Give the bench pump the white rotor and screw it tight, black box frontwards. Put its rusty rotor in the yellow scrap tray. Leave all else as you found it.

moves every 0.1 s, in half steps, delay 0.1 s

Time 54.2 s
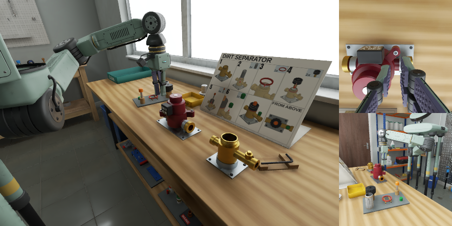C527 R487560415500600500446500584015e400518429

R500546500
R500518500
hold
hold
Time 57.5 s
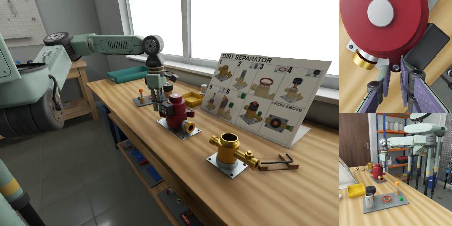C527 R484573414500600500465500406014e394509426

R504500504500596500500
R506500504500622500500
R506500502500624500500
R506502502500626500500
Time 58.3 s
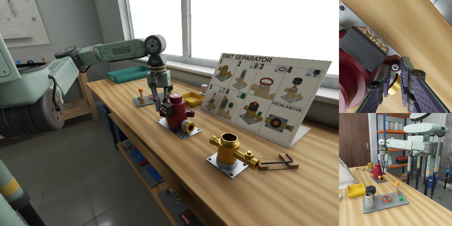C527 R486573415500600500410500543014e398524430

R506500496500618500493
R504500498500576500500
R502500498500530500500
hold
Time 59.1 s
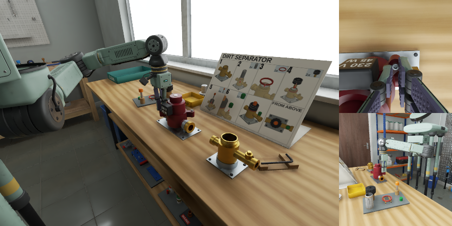C527 R487573414500600500445500584008e399527431

R494500504500404500500
R494500504500378500500
R492500502500372500500
R492500500500374500500
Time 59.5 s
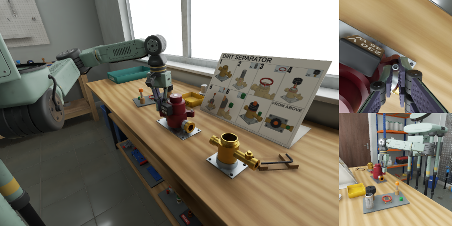C527 R486573415500600500403500523008e397522430

R492500500500372502500
R494500498500374502500
R494500496500372500500
R496502494500376498500
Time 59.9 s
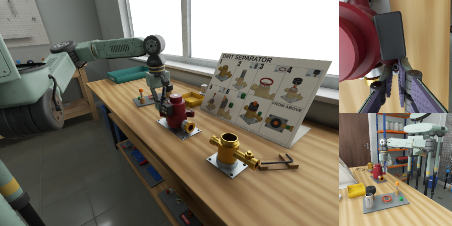C527 R484573415500600500422500437008e395515428

R498502494500384500506
R500502496498422500500
R500500500500470500500
hold
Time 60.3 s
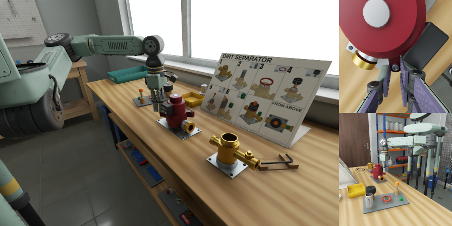C527 R484573414500600500467500406014e394510426

R500500500500508500500
R502500502500550500500
R504500504500596500500
R506500504500622500500
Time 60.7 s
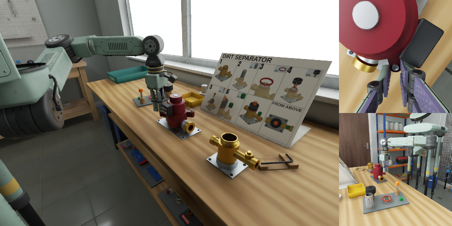C527 R484573414500600500438500421014e395513427

R506500504500626500500
R506500502500624500500
R506500502500626500500
R506502500500626500500
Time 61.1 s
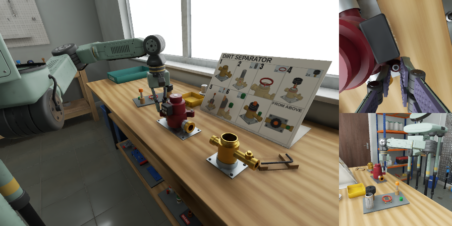C527 R485573415500600500400500499014e396521430

R508500498500626500500
R506500496502626500500
R504500494502618500493
R502500496500578500500
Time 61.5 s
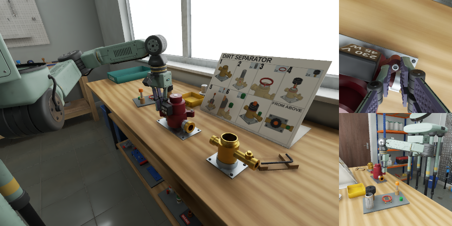C527 R487573415500600500436500577014e399527431

R502500498500530500500
hold
hold
hold
R500500502500492500500
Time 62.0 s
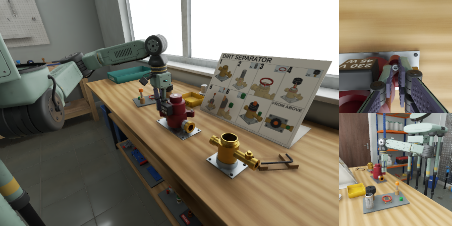C527 R487573414500600500446500584008e399528431

R498500504500450500500
R496500504500404500500
R494500504500380500500
R494500504500376500500
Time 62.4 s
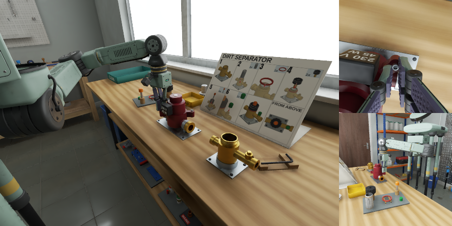C527 R486573415500600500415500553008e398524430

R494502502500376500500
R494502500500374500500
R494502498500374500500
R494502498500376500500
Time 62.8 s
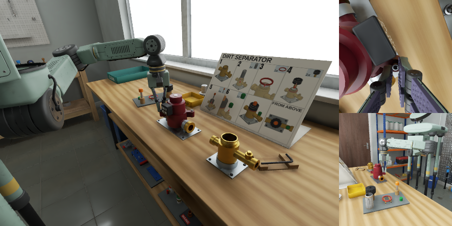C527 R485573415500600500406500467008e395517429

R496502496500376500500
R496502496500380500506
R498502498500422500500
R500502500500468500500
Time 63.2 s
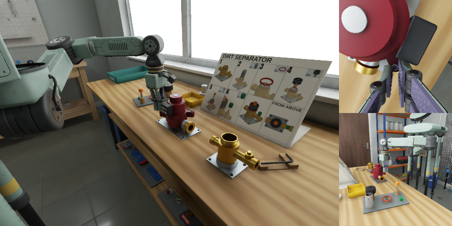C527 R484573414500600500461500408010e394510426

hold
R500498500500508500500
R502498502500550500500
R504500504500596500500
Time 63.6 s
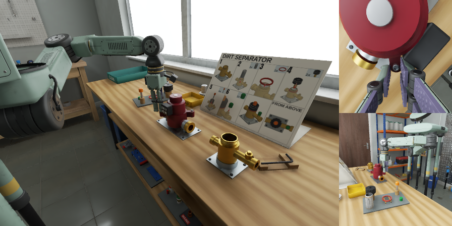C527 R484573414500600500462500408014e394511427

R506502504500620500500
R506500504500626500500
R506500502500626500500
R506500500500624500500
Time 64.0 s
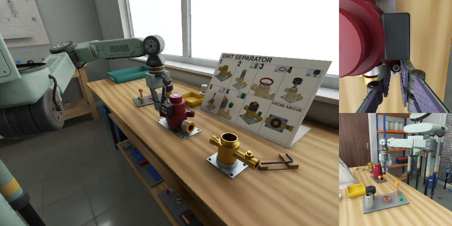C527 R485573415500600500406500466014e396520429

R506502498500628500500
R508500498502626500500
R506500496502624500500
R504500496500616500500
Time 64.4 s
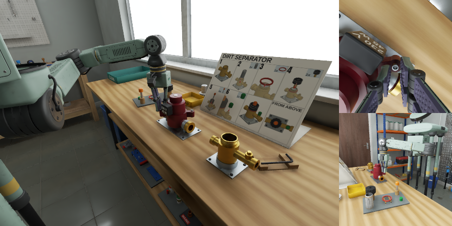C527 R486573415500600500415500553014e399526431

R502500498500576500500
R502500498500532500500
R500500498
hold
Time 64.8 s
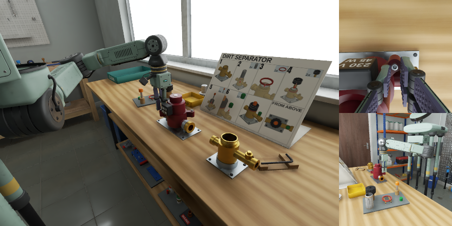C527 R487573415500600500447500585014e399528431

R500500498500498500494
hold
hold
hold
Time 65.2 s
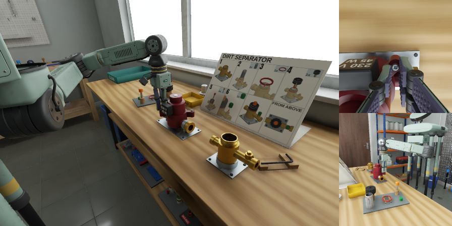C527 R487573414500600500446500584009e399528431

hold
hold
R500502500500492500497
R498502502500452500500
R496502504500406500500
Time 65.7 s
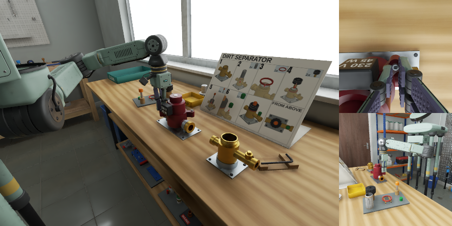C527 R487573414500600500442500581008e399527431

R494502504500380500500
R494502504500372500500
R494502502500374500500
R494502500500372500500
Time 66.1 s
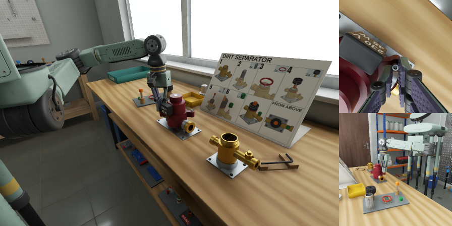C527 R486573415500600500401500512008e397521430

R494502498500374500500
R494502498500374500500
R496502496500374500500
R496502496500380500507
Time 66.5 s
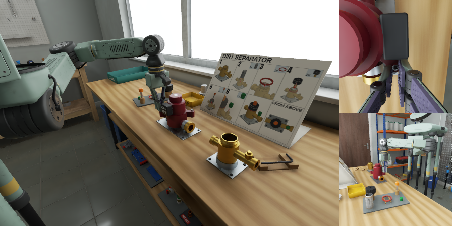C527 R484573415500600500429500430008e395514427

R498502498500424500500
hold
hold
R502500500500508500500
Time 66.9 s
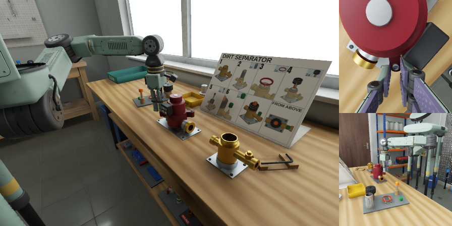C527 R484574414500600500467500406015e394511426

R502498502500550500500
R504500504500596500500
R504500504500620500500
R506500504500624500500
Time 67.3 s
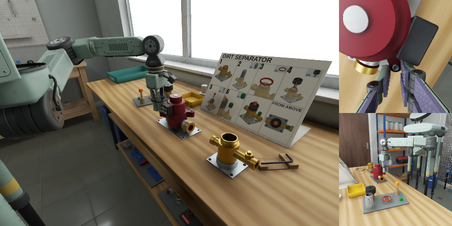C527 R484573415500600500429500430015e395516428

R508500502500624500500
R508500500500626500500
R506500498500626502500
R506500498500626500500
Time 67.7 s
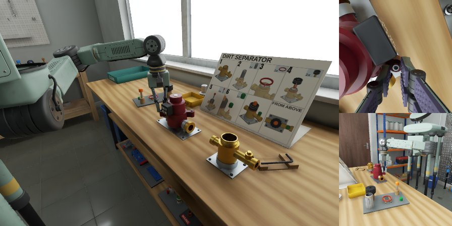C527 R486573415500600500401500511015e397523430

R506502496500626500500
R504502496500616500493
R504500498500578500500
hold
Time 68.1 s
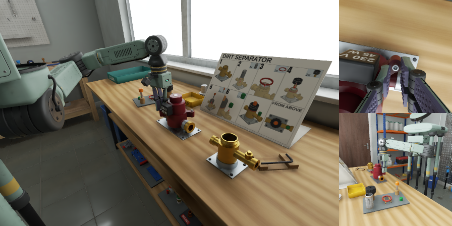C527 R487573415500600500442500581011e400528431

hold
hold
R500500500502500500497
R500500500502492500500
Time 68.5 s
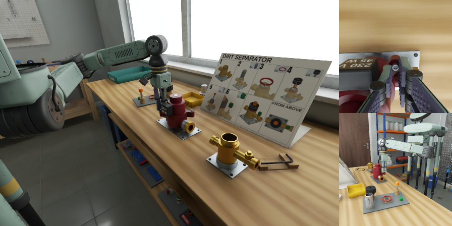C527 R487573414500600500446500584009e400528431

R498500502500450500500
R496500504500404500500
R494500504500382500500
R494500504500374500500
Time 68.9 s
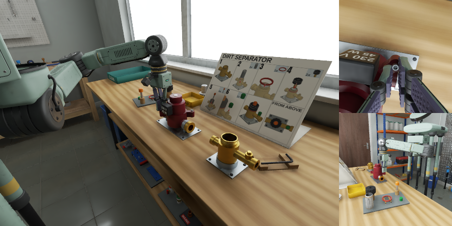C527 R486573415500600500415500553008e398525431

R492500502500374500500
R494500500500376500500
R494500498500374500500
R494500496500374500500
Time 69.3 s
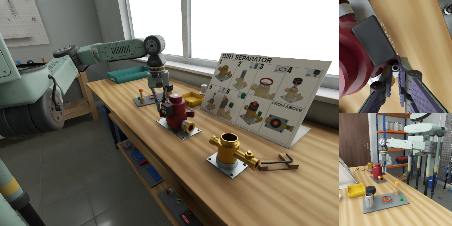C527 R485573415500600500405500468008e395518429

R496500496500372500500
R496500496500382500506
R498500496500422500500
hold
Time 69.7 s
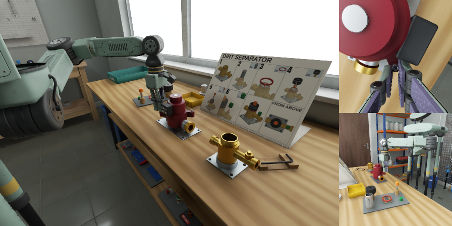C527 R484573414500600500462500408008e394511426

R502500500
hold
hold
hold
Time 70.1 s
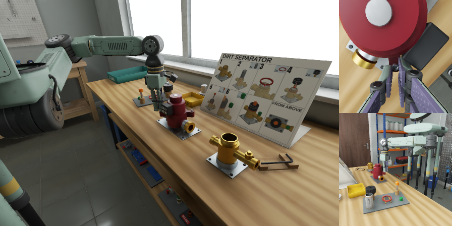C527 R484573414500600500467500406013e394511426

hold
R500500500500508500500
R502500502500550500500
R504500504500594500500
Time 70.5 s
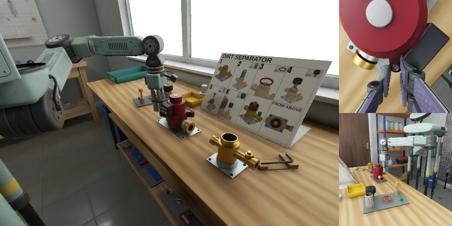C527 R484573414500600500461500408014e394512427

R504500506500620500500
R506502504500626500500
R506500502500626500500
R506500500500624500500
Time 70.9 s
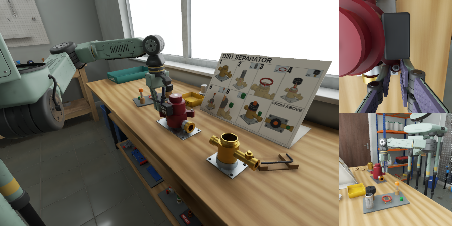C527 R485573415500600499406500466014e396520429

R506500500502626500500
R508500498502628500500
R506502496500626500500
R504500496500616500493e506510502
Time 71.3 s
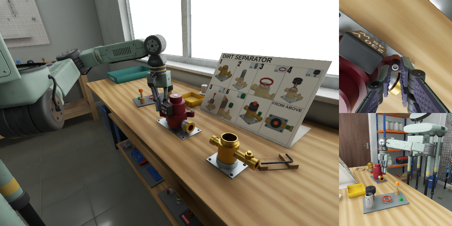C527 R486573415500600500415500552014e399527431

R502500496500578500500
Re502488498
hold
hold
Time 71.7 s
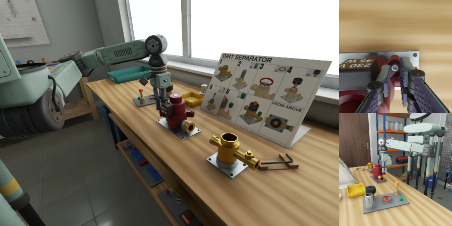C527 R487573415500600500446500584014e399526431

hold
hold
hold
R500500502500492500500
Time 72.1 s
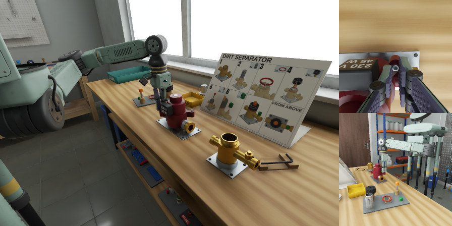C527 R487573414500600500446500584009e399526431

R498500504500452500500
R496500506500406500500
R496500504500380500500
R494500504500374500500
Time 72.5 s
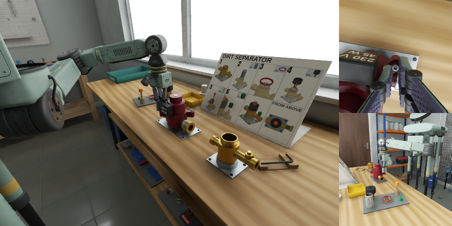C527 R486573415500600500416500554008e397522430

R494500502500374500500
R494500500500376500500
R494500500500374500500
R494500498500374500500
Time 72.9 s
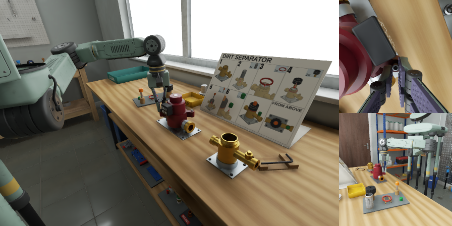C527 R485573415500600500406500467008e395515428

R496500496500376500500
R496502496500384502506e498486496
R498502498500426500500e500508502
R500502500500470500500
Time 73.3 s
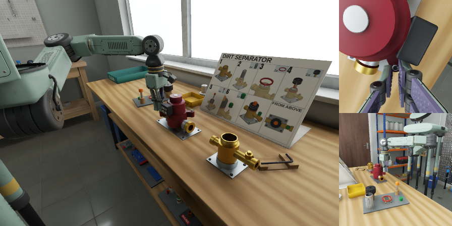C527 R484573414500600500461500408012e394511426

hold
R500498500500508500500
R502500502500550500500
R504500504500596500500
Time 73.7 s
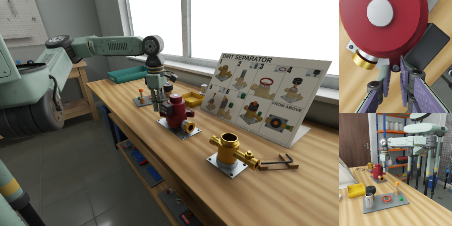C527 R484573414500600500462500407014e394513427

R504500504500622500500
R506500504500624500500
R506500502500624500500
R508502500500624500500
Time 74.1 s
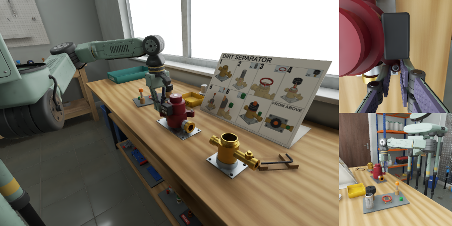C527 R485573415500600500406500467014e396521429

R506500498502626500500
R506500498502626500500
R506500496500626500500
R506500496500616500500e506496500
